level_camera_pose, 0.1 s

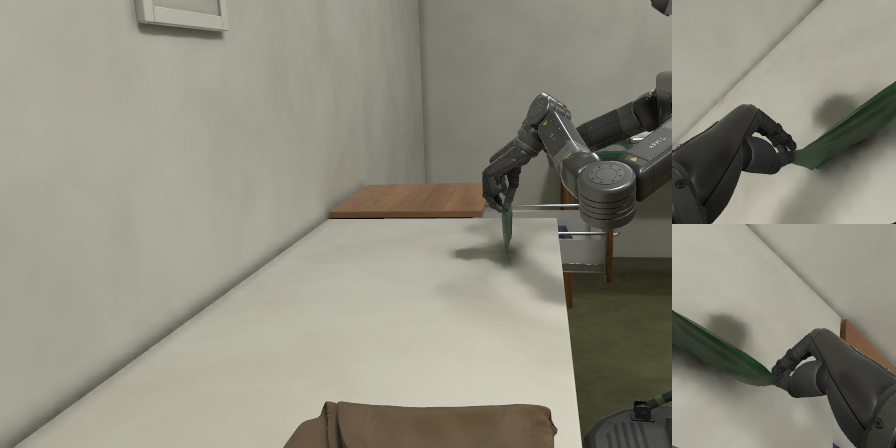R 422 306 1695, 1 100 0, -97 2 24, 0, tips 15 39 125, 24 50 126, 7 52 126, -10 43 56, -22 42 51. L 360 305 1489, 1 100 -1, 95 -2 -32, 0, tips 15 -39 125, 25 -51 126, 7 -51 126, -10 -43 56, -22 -42 51. Base. Camera 1227, -1 21 98, 100 7 0
R606577674501600500403502524000t500500500i500500500m500500500r500500500l500500500 L590576622501600499595498468000t500500500i500500500m500500500r500500500l500500500 B500500500

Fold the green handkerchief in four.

R603579675503600499403503524000t501515495i498493497m499493496l501499501 L587579623503600499595497468000t501485494i497508497m499507496
